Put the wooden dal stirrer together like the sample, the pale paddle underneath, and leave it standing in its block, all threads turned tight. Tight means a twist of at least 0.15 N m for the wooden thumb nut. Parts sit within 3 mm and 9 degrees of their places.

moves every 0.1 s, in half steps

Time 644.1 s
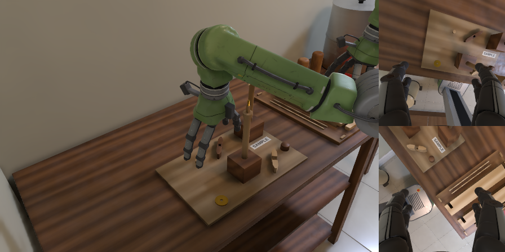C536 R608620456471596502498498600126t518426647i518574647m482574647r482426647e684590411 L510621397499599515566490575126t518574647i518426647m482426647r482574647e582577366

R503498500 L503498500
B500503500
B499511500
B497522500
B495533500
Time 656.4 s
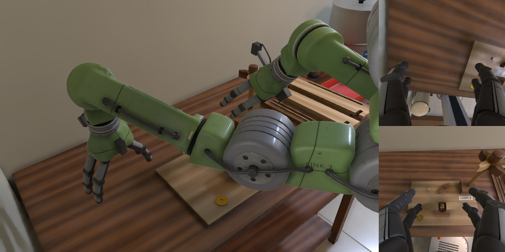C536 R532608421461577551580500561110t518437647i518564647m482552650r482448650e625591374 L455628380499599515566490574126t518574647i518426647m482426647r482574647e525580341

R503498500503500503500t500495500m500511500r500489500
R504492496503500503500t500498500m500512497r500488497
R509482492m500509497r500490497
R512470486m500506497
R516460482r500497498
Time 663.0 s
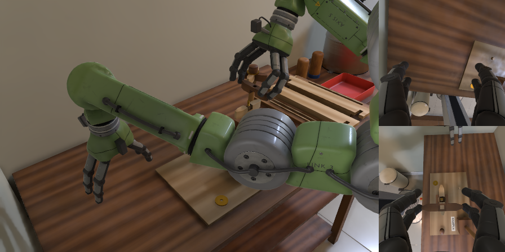C536 R534597420456584468440499580079t518452647i518548647m482550646r482450646e617574395 L455628380499599515566490574126t518574647i518426647m482426647r482574647e525580341

hold
hold
Rm500487500r500512501
hold
Rr500513501
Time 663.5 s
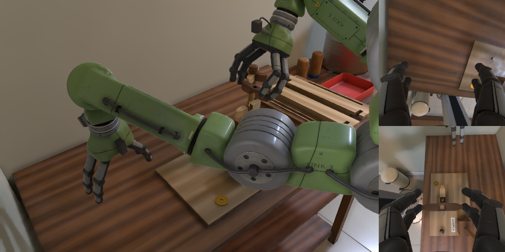C536 R534597420456584467439500579079t518452647i518548647m482550647r482450646e617574395 L455628380499599515566490574126t518574647i518426647m482426647r482574647e526580341

Rm500487499
Rm500486500
Rr500514500
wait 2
Rm500485499r500515499
R501498499
R499498496r500516499
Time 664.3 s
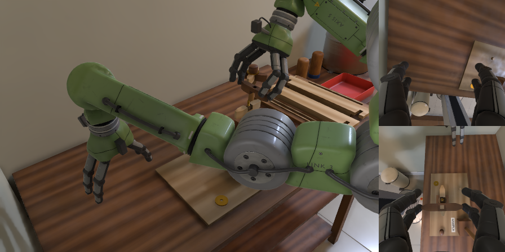C536 R534597420456584467439500579079t518452647i518548647m482549646r482450647e617574396 L455628380499599515566490574126t518574647i518426647m482426647r482574647e526580341

R493500493
R489500488
R488502487m500484499r500516499
R490502490e492506500
R494506494r500517499e491510503 Le499500501
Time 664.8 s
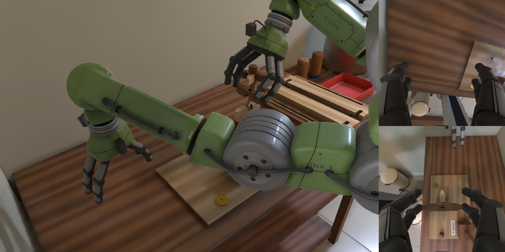C536 R531597417456584467439500579079t518452647i518548647m482549646r482451646e615575395 L455628380499599515566490575126t518574647i518426647m482426647r482574647e526580341

R500508497m500483500
R503512497
R504516499
R504516499r500518499
R503514500m500482499
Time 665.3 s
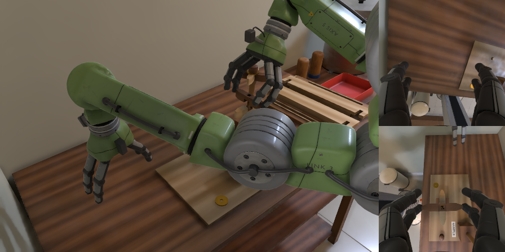C536 R531601417456584467439500579079t518452647i518548647m482550647r482451646e615577395 L455628380499599515566490574126t518574647i518426647m482426647r482574647e526580341

R503512500
Rm500481499
R504502499
Rr500519499
hold
R501498499m500480499
R501500499
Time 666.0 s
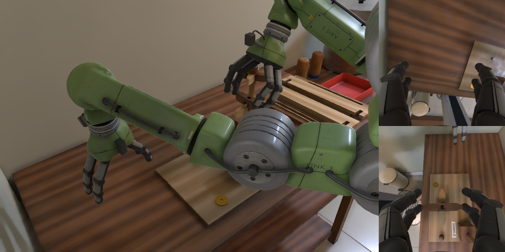C536 R531603417456584467439500579079t518452647i518548647m482550646r482451646e616578395 L455628380499599515566490574126t518574647i518426647m482426647r482574647e526580341

R501506499r500520499
R504514499m500479499
R504520499
R504520499
R503518500
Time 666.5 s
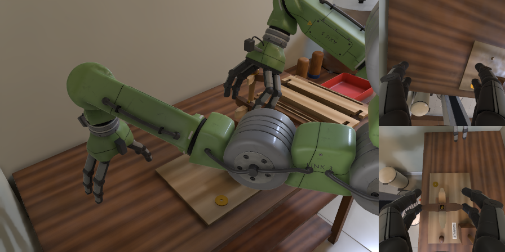C536 R531607417456584467439500579079t518452647i518548647m482549647r482451646e616580394 L455628380499599515566490574126t518574647i518426647m482426647r482574647e526580341

R501512499r500521499
Rm500478498
hold
R504500499
Rm500478498r500522499
Rt500494500i500506500m500484500r500516500
R503498500499500501500t500489500i500512500m500490502r500509502
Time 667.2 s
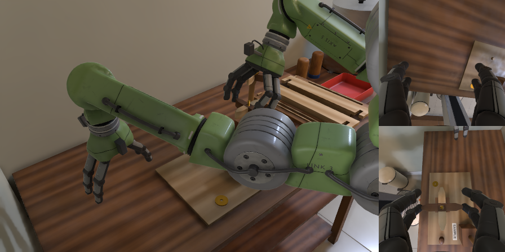C536 R531608417456584467439500579082t518451647i518549647m482549646r482450646e617581394 L455628380499599515566490574126t518574647i518426647m482426647r482574647e526580341

R503498500497500503500t500483500i500516500m500498504r500502504
R503498500497500503500t500486500i500515500m500505504r500495504
R503500497497500503500m500508502r500492502
R503498497498500504500t500496500m500511500r500490500
R506492500m500512497r500488497
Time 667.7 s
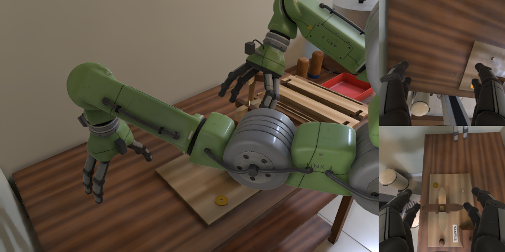C536 R531608417455582465439500579119t518432647i518568647m482557650r482442650e617582394 L455628380499599515566490574126t518574647i518426647m482426647r482574647e526580341

R510484505499500501500m500510497r500490497
R514472509m500507497r500493497
R519462512
R521460513
R518466510
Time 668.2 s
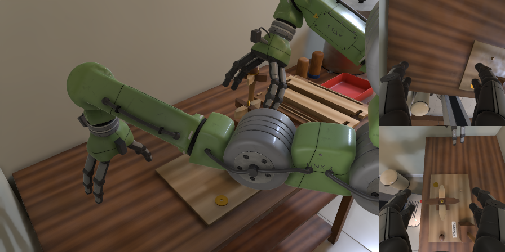C536 R534601420454581465439500580121t518431647i518568647m482568647r482432647e618578395 L455628380499599515566490574126t518574647i518426647m482426647r482574647e526580341

R513478505
R507488502
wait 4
Rt500499500i500502500m500502500r500498500
Rt500497500i500504500m500504500r500496500
Rt500495500i500505500m500505500r500495500
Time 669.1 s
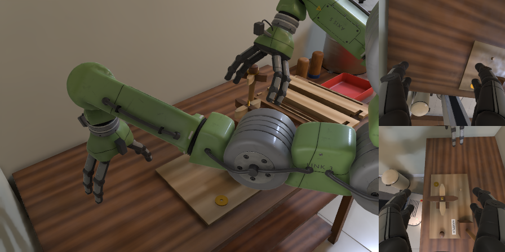C536 R535598421454582465439500579126t518429647i518571647m482571647r482429646e618576396 L455628380499599515566490574126t518574647i518426647m482426647r482574647e526580341

Ri500504500m500504500
Rr500498500
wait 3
R499502493503494497500t500505499i500495500m500495500r500506500
R492504486507488493500t500511499i500489500m500489500r500511500
R485512476510482490500t500511500i500488500m500488500r500512500
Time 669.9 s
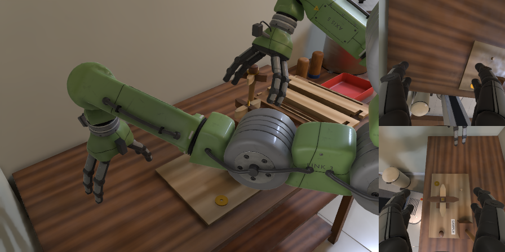C536 R534599419457583465436500577121t518432647i518569647m482568647r482432647e617575396 L455628380499599515566490574126t518574647i518426647m482426647r482574647e526580341

R480522467513480488500t500510500i500489500m500489500r500511500
R477528464513480488500t500507500i500489500m500489500r500512500
R477530467515480486500t500506500i500489500m500489500r500512500
R480532470514480489500t500505500i500489500m500489500r500511500
R481534471514480489500t500506500i500489499m500489499r500512497
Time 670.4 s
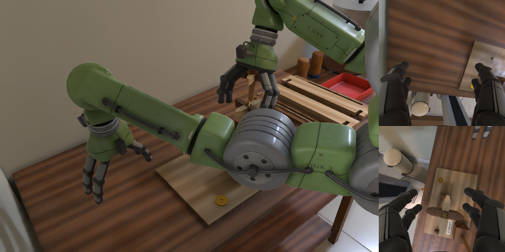C536 R528607411474591469423500564090t518445647i518551647m482551647r482450647e608574394 L455628380499599515566490575126t518574647i518426647m482426647r482574647e526580341

R482536473514480489500t500507500i500489494m500489494r500512492
R482536473516480491500t500508500i500488489m500488489r500513487
R484540474516482491500t500509498i500488486m500488486r500512487
R484540477514482492500t500509494i500489489m500489489r500510491
R485540478516484493500t500509491i500497494m500497494r500503496
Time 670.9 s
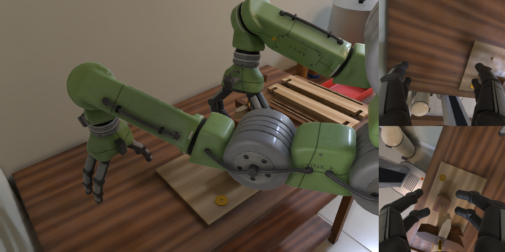C536 R523617405488597477413500549058t518458644i518531633m482531633r482470632e600575390 L455628380499599515566490574126t518574647i518426647m482426647r482574647e526580341

R486542477514484495500t500510488i500497498m500497498r500502499
R488542478514484495500t500511490i500497500m500497500r500502500
R488542481514482495500t500509495i500499500m500499500r500501500
R486542480514484495500t500501503i500493498m500493498r500508498
R489544480513484496500t500494503i500499500m500499500r500501500
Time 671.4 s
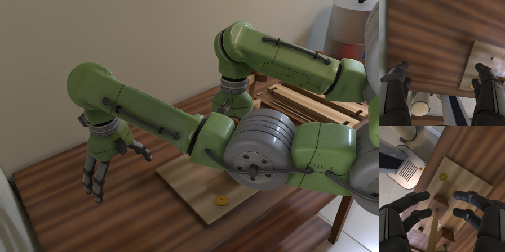C536 R520628401496599488407500537041t518472632i518528631m482528631r482473631e595579385 L455628380499599515566490575126t518574647i518426647m482426647r482574647e526580341

R491544481511484497500t500499497r500499500
R492546483513484499500t500503495r500497501
R493546484511486500500
R495546483510488499500t500502499
R495544486507488499500t500502500
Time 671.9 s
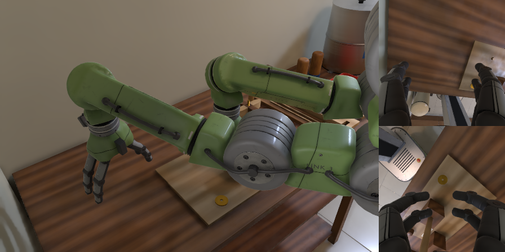C536 R517640397499600497403500524040t518471631i518527631m482527631r482473631e592583381 L455628380499599515566490574126t518574647i518426647m482426647r482574647e526580341

R496548484507488499500
R496548487506488500500
R498548486504488502500
R499546487501490501500
R502546490499492501500
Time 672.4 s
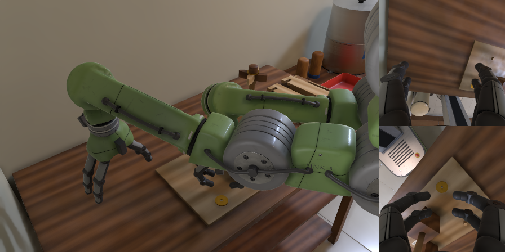C536 R515654393501600502401500513038t518473631i518527631m482527631r482473631e591586379 L455628380499599515566490574126t518574647i518426647m482426647r482574647e526580341

R503542492499494501500
R502536493497494503500
R502526496
R504516499
R503506500499500501500
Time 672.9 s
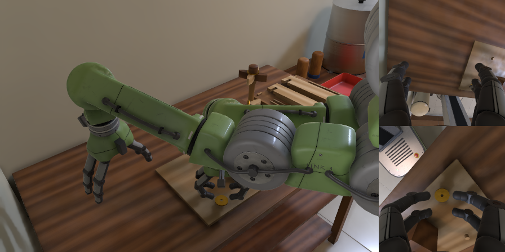C536 R515663392500600501400500509038t518473631i518527631m482527631r482473631e591588379 L455628380499599515566490574126t518574647i518426647m482426647r482574647e526580341

hold
hold
hold
R501512499
R501526499
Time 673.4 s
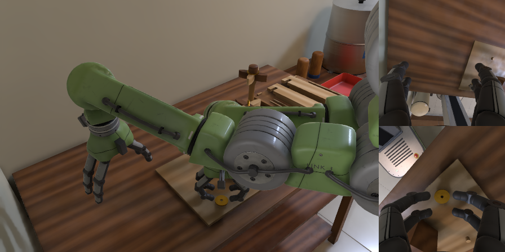C536 R515665392500600500400500509038t518473631i518527631m482527631r482473631e590588379 L455628380499599515566490574126t518574647i518426647m482426647r482574647e526580341

R501530499
R503526500
R503518500
R503512500
hold
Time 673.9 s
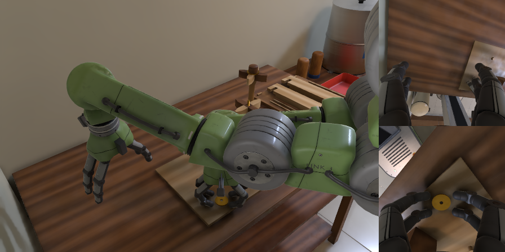C536 R514670392500600500400500509038t518473631i518527631m482527630r482473630e589587379 L455628380499599515566490574126t518574647i518426647m482426647r482574647e526580341

R504502499
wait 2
Rt500505500i500495500m500495500r500505500
hold
Ri500495500m500495500
Rt500502500i500495500m500495500r500505500
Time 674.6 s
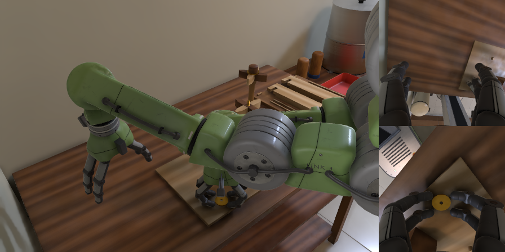C536 R514670392499600500400499509030t518477630i518523630m482523630r482477630e589587379 L455628380499599515566490574126t518574647i518426647m482426647r482574647e526580341

Rt500502500i500495500m500495500
Rt500502500i500495500m500495500r500504500
Rt500503500i500495500m500495500r500504500
Rt500504500i500495500m500495500r500504500
Ri500495500m500496500r500504500
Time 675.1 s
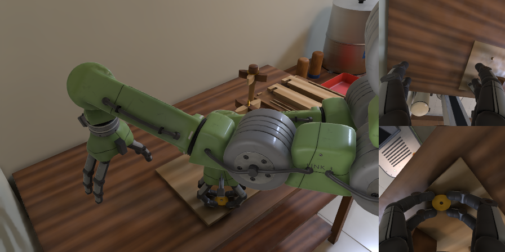C536 R515670392499600500400499509020t518480630i518516630m482516630r482483630e589587379 L455628380499599515566490574126t518574647i518426647m482426647r482574647e526580341

Rt500504500i500501500m500496500r500499500
Rt500504500i500501500m500501500
Rt500501500i500497499m500498499r500503499
Rt500502498i500493497m500494497r500506498
hold
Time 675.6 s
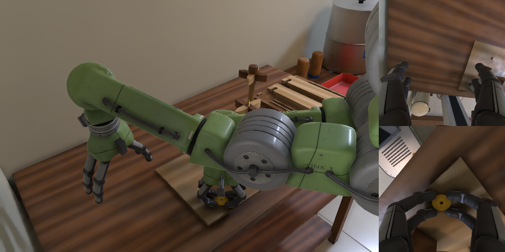C536 R514670392499600500400499509016t518483630i518516631m482515631r482483630e589587379 L455628380499599515566490574126t518574647i518426647m482426647r482574647e526580341

hold
Ri500494498
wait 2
R506496497
R506490497
R504480499
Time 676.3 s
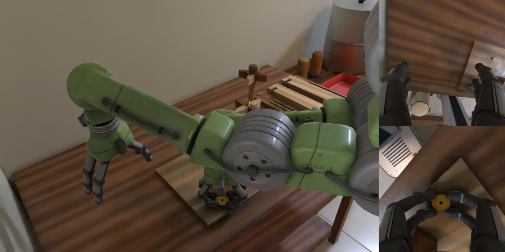C536 R515669392500600500400500509016t519483630i518515631m482514631r482482631e589588379 L455628380499599515566490574126t518574647i518426647m482426647r482574647e526580341

R500470500
R496458498501500499500
R489438500504500499500
R480408502506498500500
R474384505504494499500
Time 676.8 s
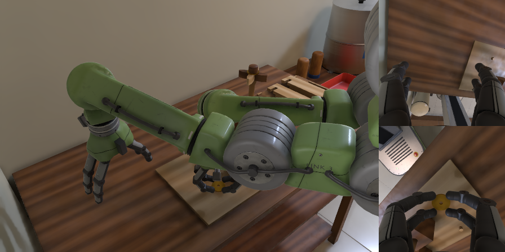C536 R511653393500600503400499508016t519483630i518515631m482514631r482482631e588584378 L455628380499599515566490574126t518574647i518426647m482426647r482574647e526580341

R476374512503488500500
R482372522503482500500
R493374534501476499500
R503372541499470499500
R518380551497462500500
